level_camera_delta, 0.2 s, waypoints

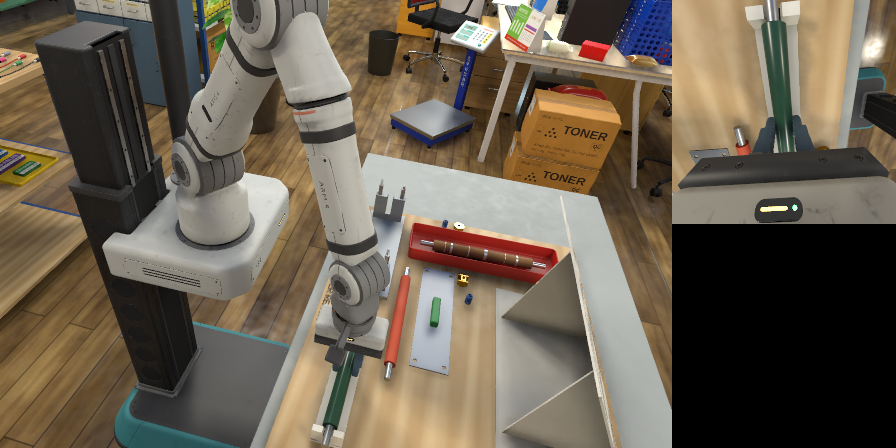R 70 691 463, 1 100 0, -97 1 25, 24. Base. Camera 733, 5 63 78, 100 -7 0

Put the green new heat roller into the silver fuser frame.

R501465505500501500476 B501500500
